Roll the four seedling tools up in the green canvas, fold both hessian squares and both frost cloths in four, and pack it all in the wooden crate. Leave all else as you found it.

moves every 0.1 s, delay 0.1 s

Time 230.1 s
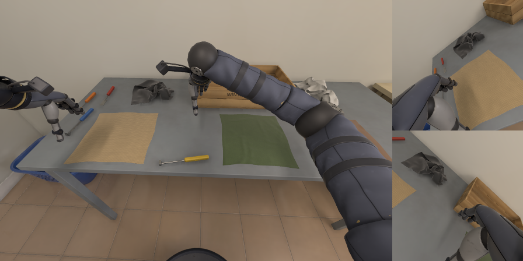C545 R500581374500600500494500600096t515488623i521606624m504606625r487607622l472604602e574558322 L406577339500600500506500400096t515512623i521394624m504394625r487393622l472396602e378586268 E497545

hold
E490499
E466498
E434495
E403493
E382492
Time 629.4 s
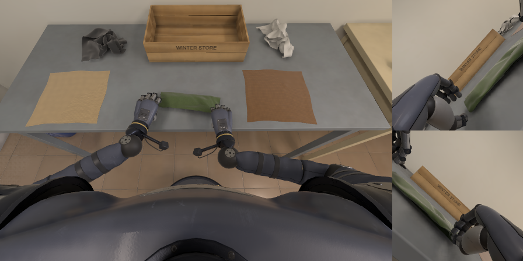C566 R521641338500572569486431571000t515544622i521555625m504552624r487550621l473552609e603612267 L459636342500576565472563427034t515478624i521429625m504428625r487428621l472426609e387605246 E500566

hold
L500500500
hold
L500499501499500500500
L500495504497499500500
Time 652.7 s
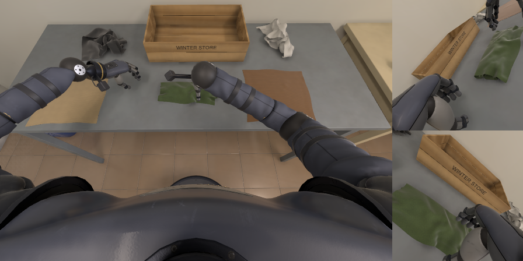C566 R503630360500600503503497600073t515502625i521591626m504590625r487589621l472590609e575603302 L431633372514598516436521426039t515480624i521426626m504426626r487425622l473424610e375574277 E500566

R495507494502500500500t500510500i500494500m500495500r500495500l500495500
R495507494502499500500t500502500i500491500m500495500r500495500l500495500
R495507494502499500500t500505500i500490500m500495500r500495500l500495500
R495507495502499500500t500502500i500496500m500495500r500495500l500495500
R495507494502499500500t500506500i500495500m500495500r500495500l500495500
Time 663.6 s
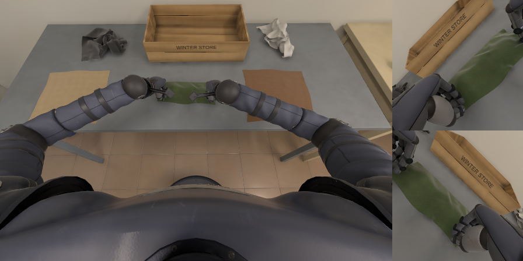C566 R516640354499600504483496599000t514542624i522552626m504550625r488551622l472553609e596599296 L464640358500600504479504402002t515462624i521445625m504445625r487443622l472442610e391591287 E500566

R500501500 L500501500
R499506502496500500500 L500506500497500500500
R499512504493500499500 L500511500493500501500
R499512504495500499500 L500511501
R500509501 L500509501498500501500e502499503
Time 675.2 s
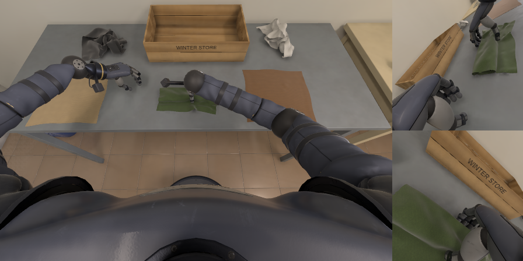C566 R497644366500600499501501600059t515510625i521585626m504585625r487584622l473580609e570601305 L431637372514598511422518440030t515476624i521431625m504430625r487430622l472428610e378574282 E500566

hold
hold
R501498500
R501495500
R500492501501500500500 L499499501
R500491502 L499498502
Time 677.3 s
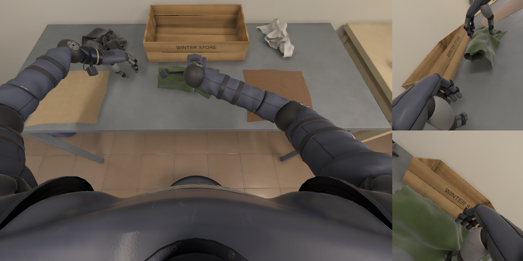C566 R497627382500594533501467594059t515510625i521584625m503584625r487583622l473580609e571596309 L426633387518598512420522444030t515476624i521431625m504430625r487430622l472428610e386577293 E500566

R500494509508500500500 L498498509
R500495510509500500500 L497497509501501500500
R500495510509500500500 L498498508501501499500
R500496508508500500500e500498501 L498498508
R500497507508500500500 L499498507500501500500
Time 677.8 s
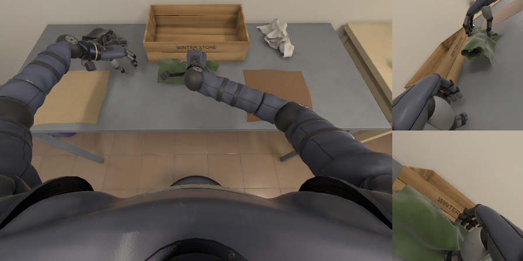C566 R497624388500587549501451587059t515510625i521584625m504584625r487583622l473580609e571597308 L425632392520597513420524445030t515476624i521431625m504430625r487430622l472428610e390577297 E500566

R501498506506500500500 L499498505500501500500
R500499504504500500500 L499499503
hold
hold
L500500500
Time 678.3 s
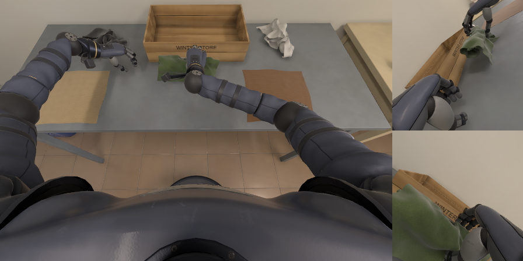C566 R497624391500583556501444583059t515510625i521584625m504584625r487583622l473580609e570597309 L424631394520597513419524446030t515476624i521431625m504430625r487430622l472428610e393577300 E500566

hold
hold
hold
hold
hold
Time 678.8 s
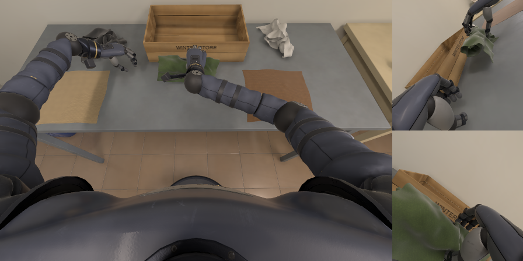C566 R497624391500583556501444583059t515510625i521584625m504584625r487583622l473580609e570597309 L424631394520597513419524446030t515476624i521431625m504430625r487430622l472428610e393577300 E500566

hold
hold
hold
hold
hold
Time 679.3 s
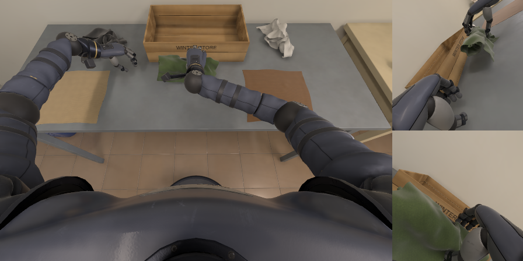C566 R497624391500583556501444583059t515510625i521584625m504584625r487583622l473580609e570597309 L424631394520597513419524446030t515476624i521431625m504430625r487430622l472428610e393577300 E500566

hold
hold
hold
hold
hold
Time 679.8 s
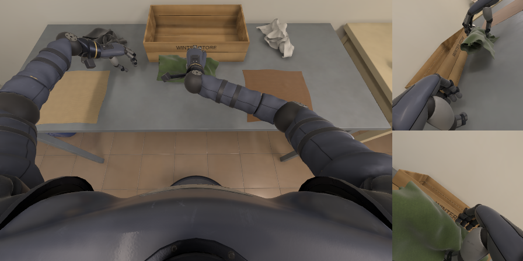C566 R497624391500583556501444583059t515510625i521584625m504584625r487583622l473580609e570597309 L424631394520597513419524446030t515476624i521431625m504430625r487430622l472428610e393577300 E500566

Rr500498500
hold
hold
hold
Rr501498499
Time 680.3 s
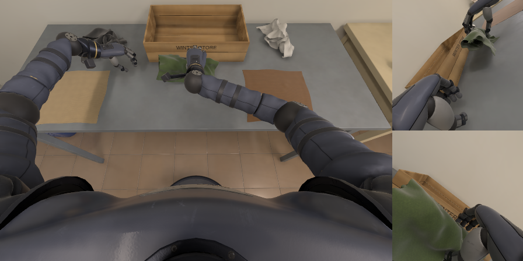C566 R497624391500583556501444583059t515510625i521584625m504583625r487582622l473580609e570597309 L424631394520597513419524446030t515476624i521431625m504430625r487430622l472428610e393577300 E500566

hold
Rr500498500
hold
hold
Rr500498500
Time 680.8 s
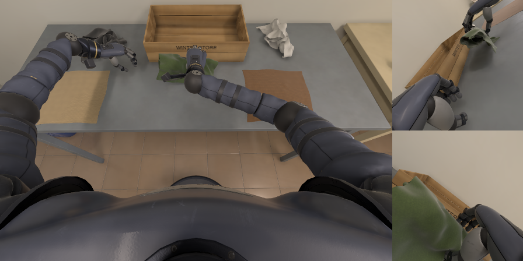C566 R497624391500583556501444583059t515510625i521584625m504583626r487580622l473580609e570597309 L424631394520597513419524446030t515476624i521431625m504430625r487430622l472428610e393577300 E500566

hold
hold
Ri500491500r500498500
hold
Rm500496499
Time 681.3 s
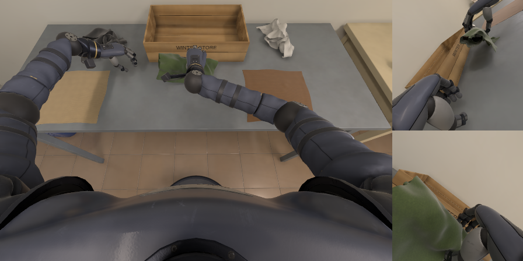C566 R497624391500583556501444583058t515510625i521583625m504583626r487578622l473580609e570597309 L424631394520597513419524446030t515476624i521431625m504430625r487430622l472428610e393577300 E500566

Rr500498500
hold
hold
hold
hold
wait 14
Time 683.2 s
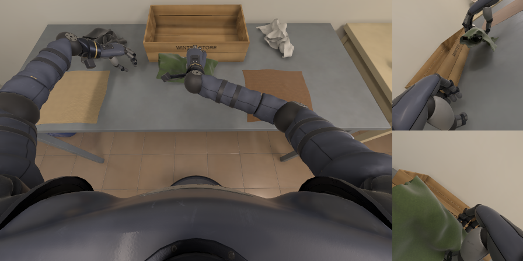C566 R497624391500583556501444583058t515510625i521583626m504583625r487577622l473580609e570597309 L424631394520597513419524446030t515476624i521431625m504430625r487430622l472428610e393577300 E500566

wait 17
R500498501501501499500
R500497502501502497500
R499496503501502496500
R499496504501503496500
R499495504501503495500
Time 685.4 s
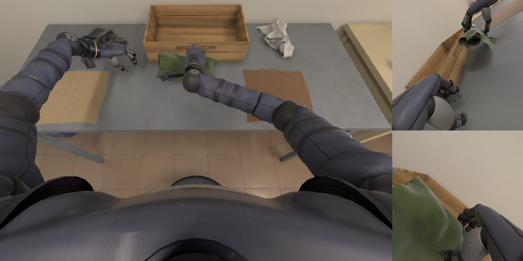C566 R497623392505582557500443582058t515510625i521583626m504583625r487577622l473580609e568596309 L424631394520597513419524446030t515476624i521431625m504430625r487430622l472428610e393577300 E500566

R499495504501503495500
R500495504501503495500
R499496503501503496500
R499497502501503497500
R499498501501502498500
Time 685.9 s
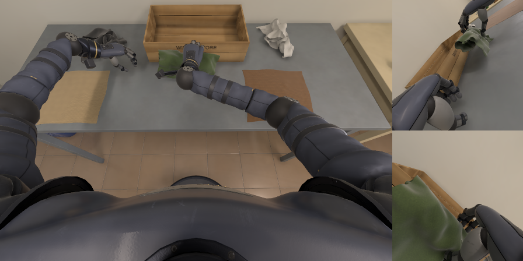C566 R497620394516580558501442581058t515510625i521583626m504583625r487577622l473580609e562595311 L424631394520597513419524446030t515476624i521431625m504430625r487430622l472428610e393577300 E500566

hold
hold
hold
hold
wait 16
R501500506
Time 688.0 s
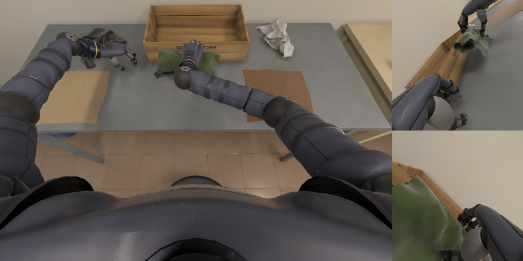C566 R497620394518580558501441581058t515510625i521583626m504583625r487577622l473580609e562594311 L424631394520597513419524446030t515476624i521431625m504430625r487430622l472428610e393577300 E500566

R501500512
R500500515
R499501514
R500502508
R501503501
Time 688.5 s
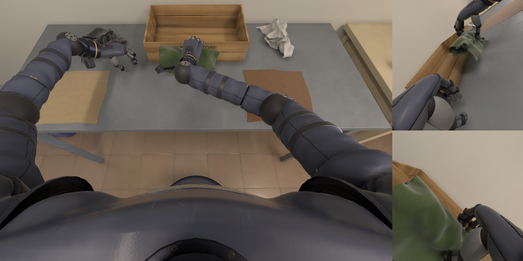C566 R497621401518580558501441581058t515510625i521583626m504583625r487577622l473580609e559593313 L424631394520597513419524446030t515476624i521431625m504430625r487430622l472428610e393577300 E500566

R500506494
R500508489e504503498
R500509486
R500508485
R500508485
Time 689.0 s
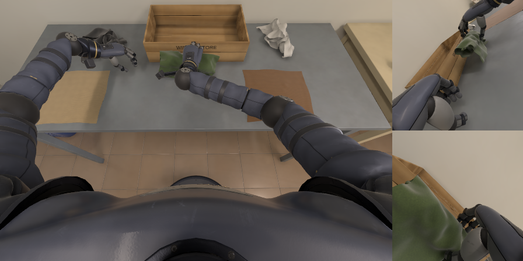C566 R497625395518580558501441581058t515510625i521583626m504583625r487577622l473580609e561595311 L424631394520597513419524446030t515476624i521431625m504430625r487430622l472428610e393577300 E500566

R500507487
R500506487
R500506487
R500507486
R500507487
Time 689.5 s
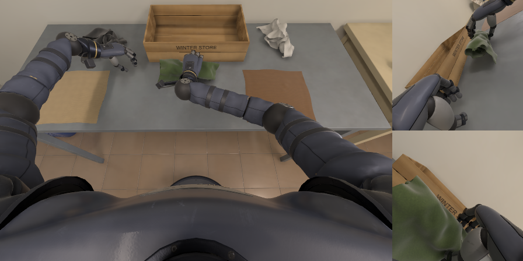C566 R497629388518580558501441581058t515510625i521583626m504583625r487577622l473580609e563599308 L424631394520597513419524446030t515476624i521431625m504430625r487430622l472428610e393577300 E500566

R500507487
R500507487499500500500
R500506487e504502497
R500506487498499500500
R500506488
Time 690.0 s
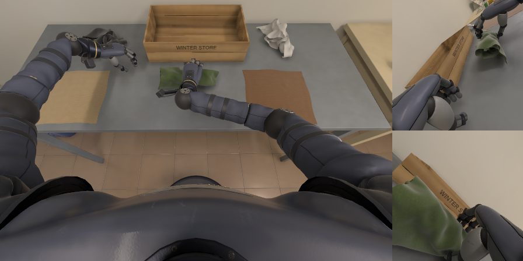C566 R497633381517581557500442582058t515510625i521583626m504583625r487577622l473580609e565602305 L424631394520597513419524446030t515476624i521431625m504430625r487430622l472428610e393577300 E500566

R500506490498500501500
R500504492
R500503494
hold
hold
